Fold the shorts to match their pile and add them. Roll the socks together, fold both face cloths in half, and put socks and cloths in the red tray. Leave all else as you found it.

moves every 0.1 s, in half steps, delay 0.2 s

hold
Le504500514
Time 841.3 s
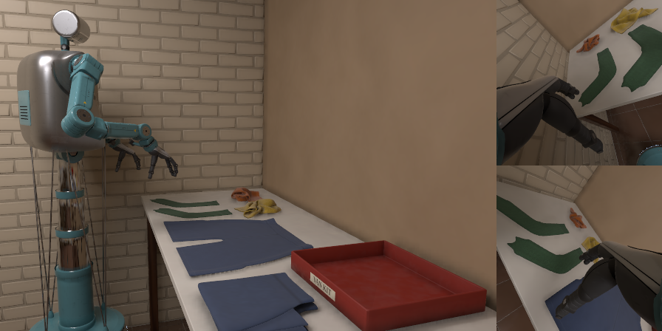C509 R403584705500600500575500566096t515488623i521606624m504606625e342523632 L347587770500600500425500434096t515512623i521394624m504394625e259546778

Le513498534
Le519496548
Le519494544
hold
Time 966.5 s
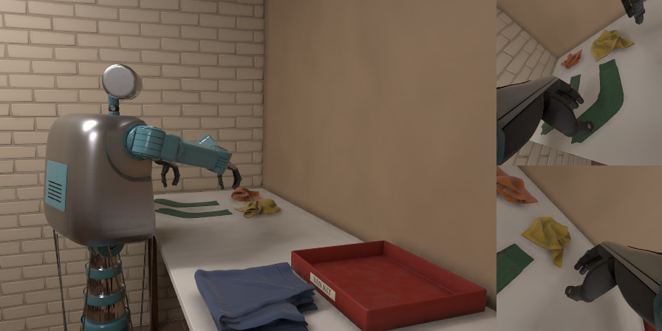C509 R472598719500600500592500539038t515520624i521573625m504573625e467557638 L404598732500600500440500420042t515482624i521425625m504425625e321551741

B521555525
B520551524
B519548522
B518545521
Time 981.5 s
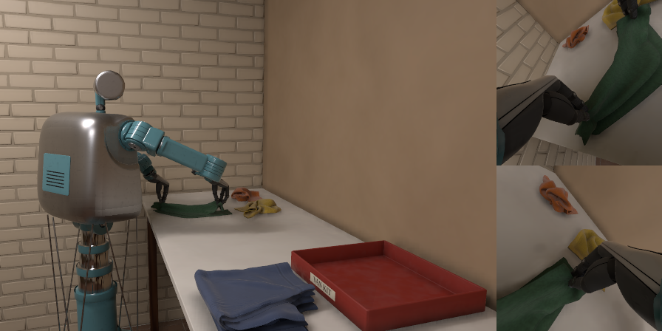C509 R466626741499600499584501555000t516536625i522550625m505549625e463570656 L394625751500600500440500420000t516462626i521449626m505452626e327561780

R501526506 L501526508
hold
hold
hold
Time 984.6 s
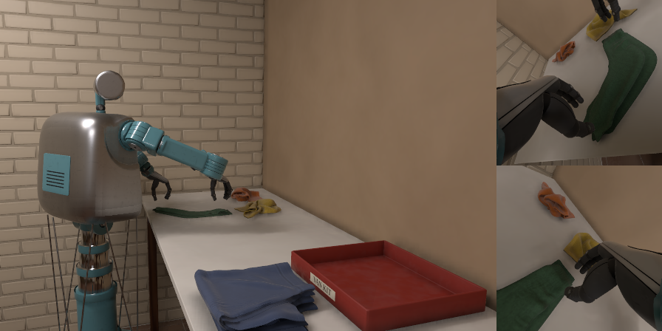C509 R466615737500600500582500557042t516519624i521575625m504575625e466565651 L392619754501600500418501443046t515484624i521423626m504423626e315552786

R504468473498496500500 L491482505498534500500
R504468473498496500500 L491482505500532500500
R506470471500496500500 L491484507500532500500
R505470467500496500500 L491484507500534502500
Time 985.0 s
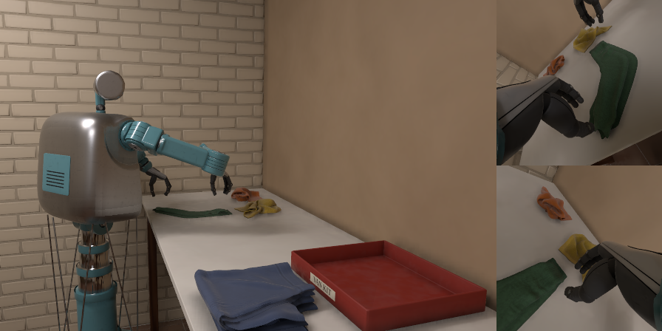C509 R466608731500600500581500559042t516519624i521575625m504575625e468561645 L389615755500600500406500466046t515484624i521423626m504423626e308546789

R507472465500496500500 L491484507500534502500
R507474465500496502500 L491486507500534500500e484462502
R509476462500496502500 L491488507500534500500
R508476460500496500500 L491488507500534500500
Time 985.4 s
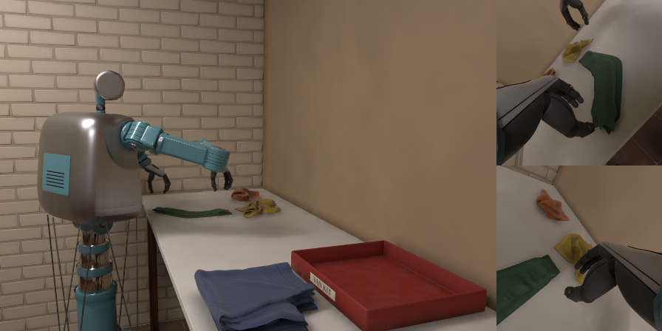C509 R468601723500600500579500562042t516519624i521575625m504575625e469556637 L387612757500600500400500493046t515484624i521423626m504423626e303539790

R510478458500496500500 L491490507498532500500
R510482456498496500500 L491490507498532500500
R512484456498494500500 L491492507500534500500
R513486454 L491492507500534500500e505466495
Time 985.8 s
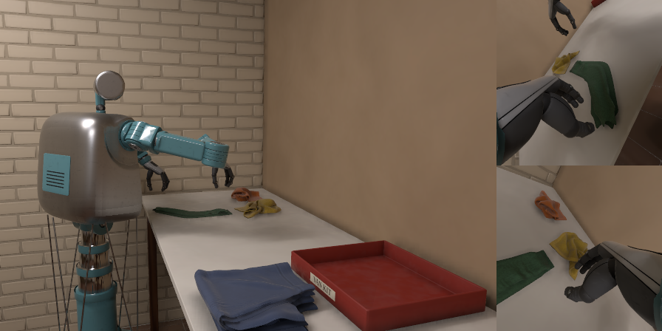C509 R470596715500600500577500564042t516519624i521575625m504575625e468550627 L385609758500600499402500517046t515484624i521423626m504423626e301531790

R513486452500496500500 L491494509500534500500e498490498
R513488450500496500500 L491496509500534500500e492510501
R514492447500496500500 L491496507500534502500e488524504
R516494445500496500500 L491498507500534502500e490530503
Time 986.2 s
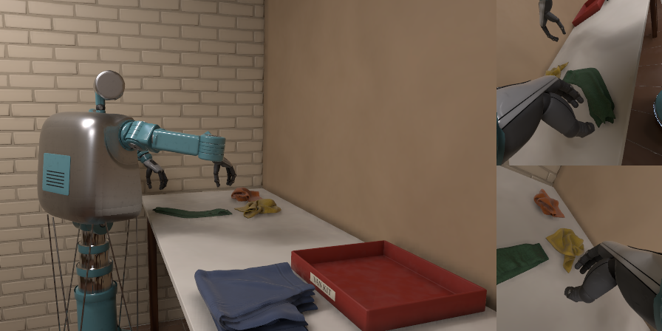C509 R472593704500600500574500567042t516519624i521575625m504575625e465542615 L384608760500600500409500541046t515484624i521423626m504423626e301528790

R516498447500496500500 L491498507500532500500
R511498466 L495498505500520498500
L498500500500508500500
hold
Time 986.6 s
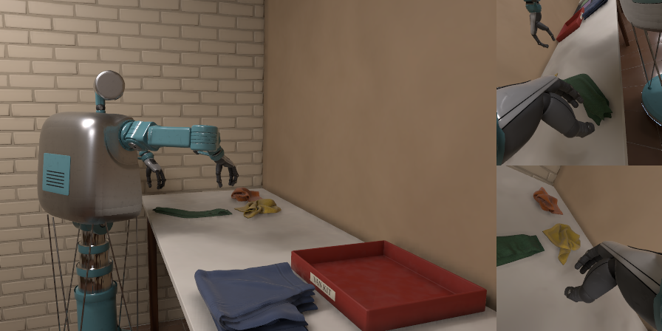C509 R475592695501600500573499569042t516519624i521575625m504575625e459533604 L382607762500600500419500558046t515484624i521423626m504423626e299533790

hold
L498500500
B500500499
L496500503 B500499498
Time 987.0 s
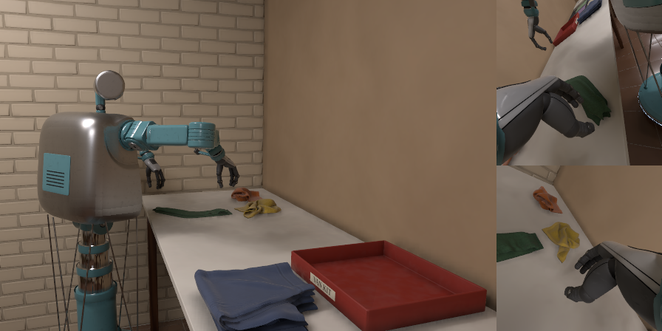C509 R476592694500600500573500569042t516519624i521575625m504575625e459533604 L382607762500600500420500560046t515484624i521423626m504423626e299533790

L493500505500498500500 B500498496
L491500505 B499498495
L489500508500498500500 B499498493
L485500510500496500500 B499498492
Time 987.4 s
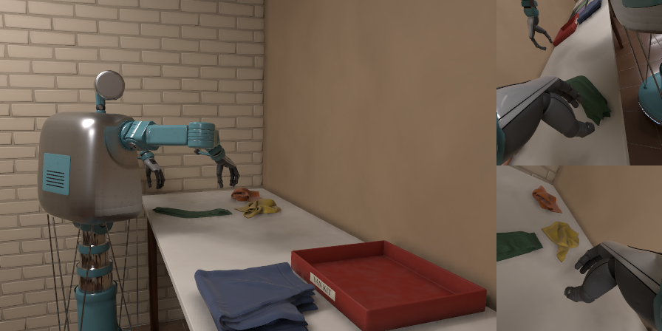C509 R476592693500600500573500568042t516519624i521575625m504575625e459533602 L382607762500600500420500560046t515484624i521423626m504423626e299533790

L481500511500496500500 B499497491
L480500513500496500500 B499496489
L478500513500494500500 B499496487
L476500516500494500500 B499496486
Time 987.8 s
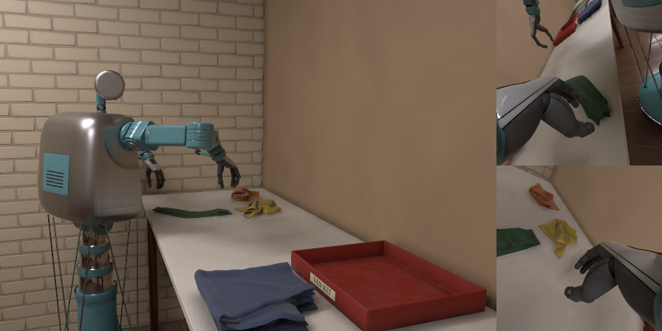C509 R477592688500600500575500566042t516519624i521575625m504575625e457533598 L382607762500600500420500560046t515484624i521423626m504423626e299534790

L472500516500494500500e469494498 B499496486
L470500517500494500500e465492497 B499495485
R500500500 L468500519500492500500 B499494483
L466500519500492500500 B499494481
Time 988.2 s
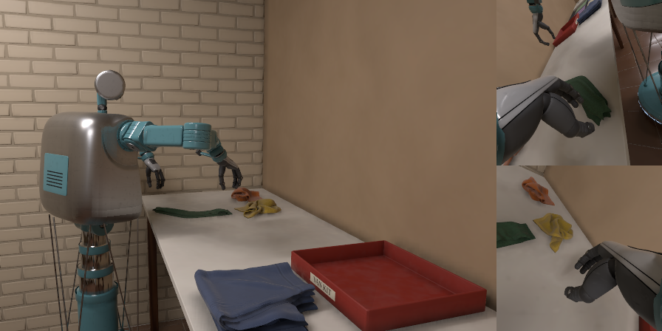C509 R479592680500600500578500563042t516519624i521575625m504575625e455533591 L382607762500600499420500560046t515484624i521423626m504423626e299533790

L465502521500492502500 B498494481
L465500523500492502500 B498494480
L463500522500492500500 B498494479
L461500524500492500500 B498493479
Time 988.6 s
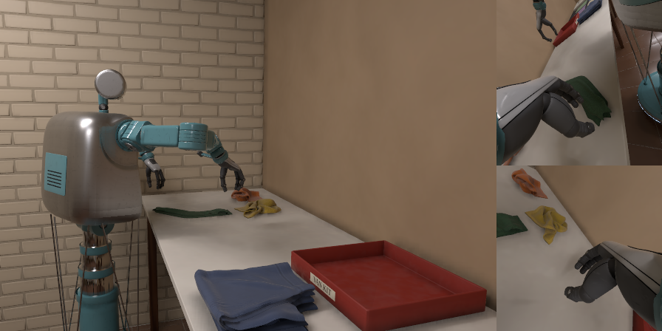C509 R482592670500600500581500558042t516519624i521575625m504575625e452533582 L382607762500600500420500560046t515484624i521423626m504423626e299533789

L459500526500492500500 B498493478
L459500524500490500500 B498493477
L457500527500490500500 B498493477
L457500527500490500500 B498492477
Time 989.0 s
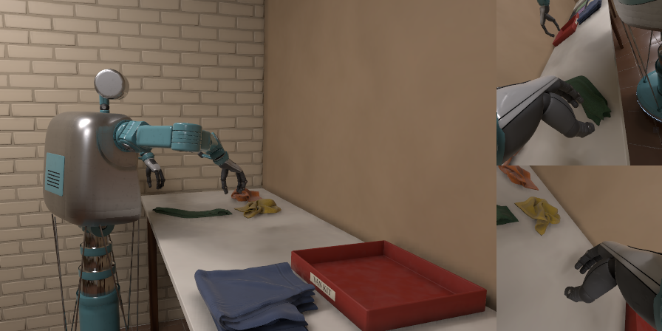C509 R484592658500600500585500552042t516519624i521575625m504575625e448533572 L382607762500600499420500560046t515484624i521423626m504423626e298534788

L457500525500490500500 B498492477
L457500527500490502500 B498492476
L455500527500490502500 B498493476
L457500527500492500500 B498493476
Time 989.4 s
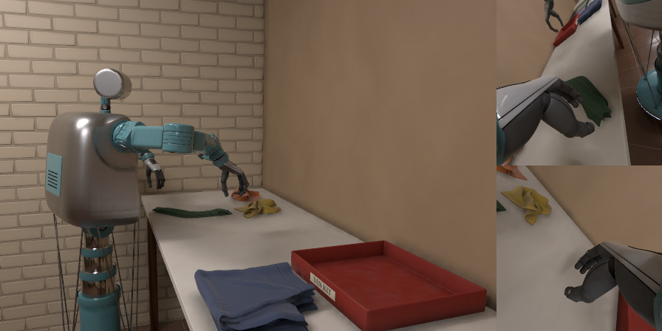C509 R485592644500600500589500546042t516519624i521575625m504575625e443533561 L382607761500600500420500560046t515484624i521423626m504423626e298536785

L457500527500492500500 B498493476
L457500527500490500500 B498492477
L457500527500490500500 B498492477
L459500524500490500500 B498493477
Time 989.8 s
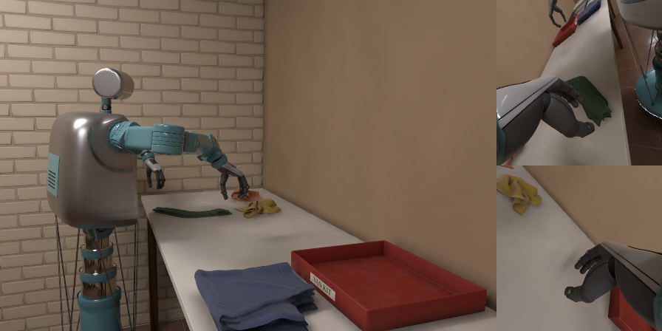C509 R485592629500600500592500538042t516519624i521575625m504575625e437533551 L383607761500600499420500560046t515484624i521423626m504423626e297537782

L459500524500490500500 B498493478
L459500524500492502500e454512477 B498493479
L463500524500492502500e456514476 B498494479
L465500523500492500500e458514476 B499494480
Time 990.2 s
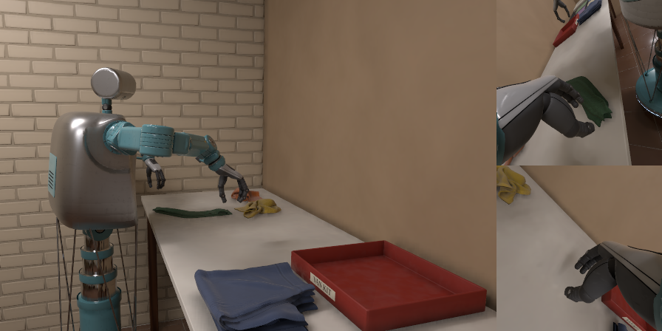C509 R484592616500600500595500532042t516519624i521575625m504575625e431533541 L382607761500600499420500560046t515484624i521423626m504423626e297539778

L465500523500492500500e460512476 B499494481
L467500521500492500500 B498494482
L468500519500492500500 B498494483
L470500519500494500500 B499495484
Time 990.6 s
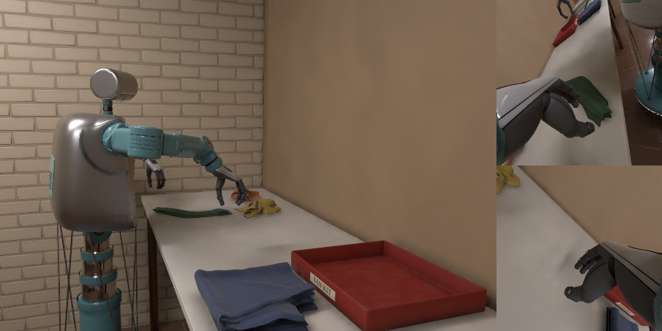C509 R482592605501600500597499526042t516519624i521575625m504575625e425534534 L383607761500600499420501560046t515484624i521423626m504423626e296542773

L474500518500494502500 B499495485
L476502518500494502500 B499496486
L478500513500494500500 B499496487
L477500511500496500500 B499496489
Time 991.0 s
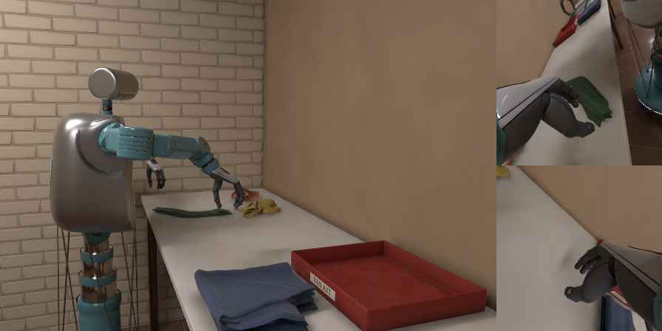C509 R481592598500600500598500522042t516519624i521575625m504575625e420534528 L383607761500600499420500560046t515484624i521423626m504423626e297544770

L481500511500496500500 B499497490
L485500510 B499498491
L487500510500498500500 B499498493
L491500505500498500500 B500498495
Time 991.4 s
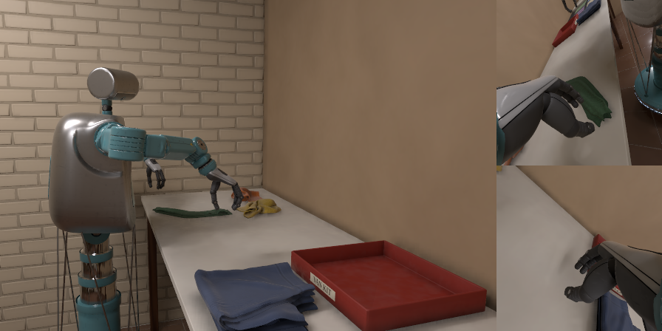C509 R479592591500600500598500518042t516519624i521575625m504575625e416534525 L383607761500600499420500560046t515484624i521423626m504423626e297545767

L494500503 B500498496
L496500503
B500500499
L498500502500498500500
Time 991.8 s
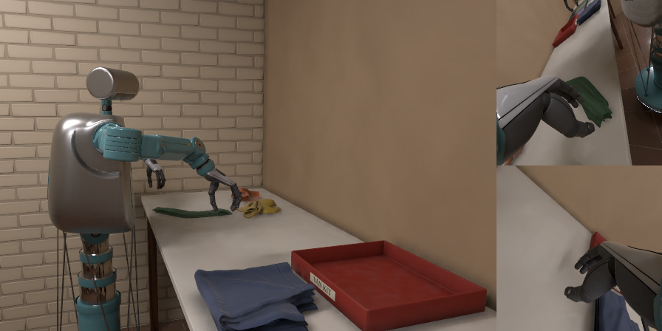C509 R479592589500600500599500517042t516519624i521575625m504575625e415534523 L383607761500600499421500561046t515484624i521423626m504423626e297545766

hold
hold
hold
L511516490500498500500t500494500i500506500m500506500
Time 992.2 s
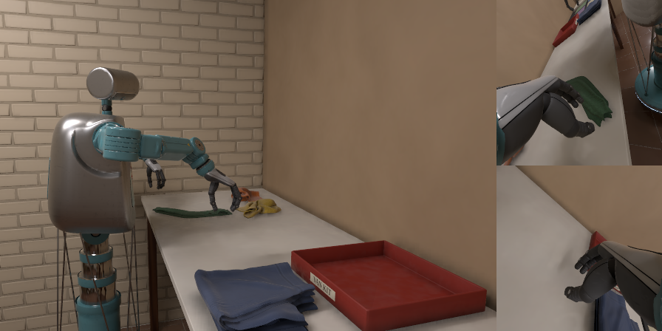C509 R478592589500600500599500517042t516519624i521575625m504575625e415534523 L383607761500600499420500560046t515484624i521423626m504423626e297545766

L519534481
L523542478500498500500t500494500
L521542481500496500500t500493499i500504499m500502499
L520542483502496500500t500499500i500501500m500501500
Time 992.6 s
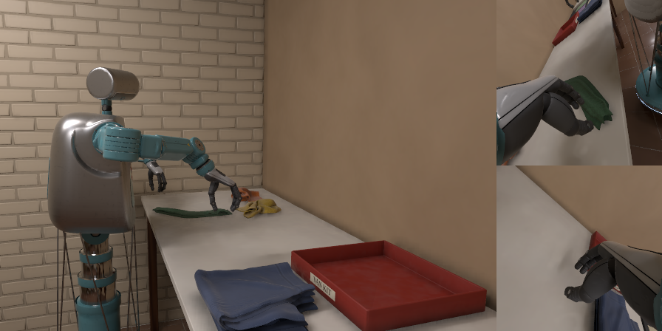C509 R478592589500600500599500517042t516519624i521575625m504575625e415534523 L386613758500600499419500559035t515479624i521428626m504428626e301544769

L518544485502496500500
L516546487
L513546490t500501500
L511548492
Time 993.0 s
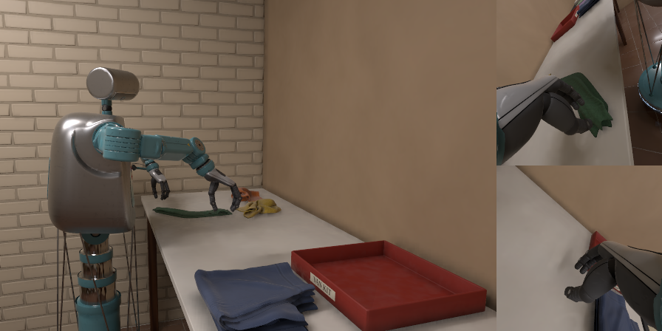C509 R478592589500600500599500517042t516519624i521575625m504575625e415534523 L390623755500600500418500557033t515477624i521429626m504429626e309542773

L509546493
L508528497
L502510500
hold
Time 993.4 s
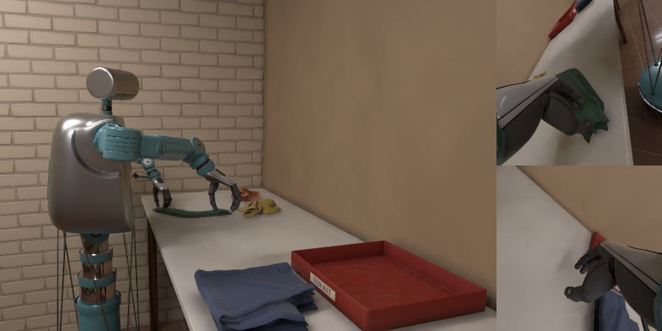C509 R478592589500600500599500517042t516519624i521575625m504575625e415534523 L392631754500600500418500557033t515477624i521429626m504429626e316542776

hold
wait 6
L500502500
L500504500
L500506500
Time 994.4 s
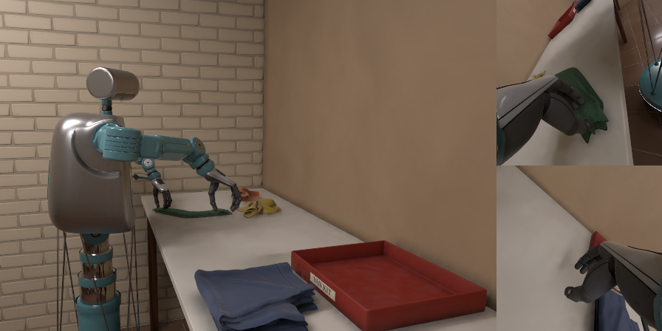C509 R478592589500600500599500517042t516519624i521575625m504575625e415534523 L392632754500600500418500557033t515477624i521429626m504429626e316542776

L500506500
L500506500
L500506500
L500506500
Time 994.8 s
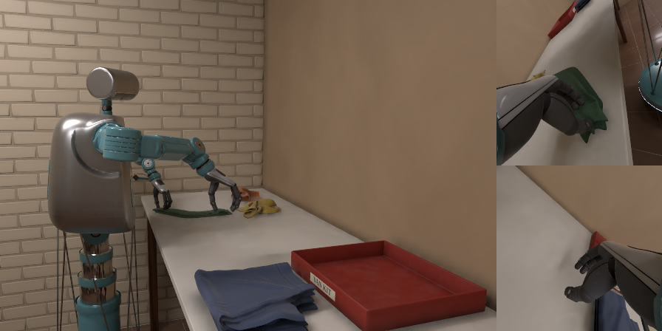C509 R478592589500600500599500517042t516519624i521575625m504575625e415534523 L392633754500600500418500557033t515477624i521429626m504429626e317542776

L500506500
L500506500
hold
hold
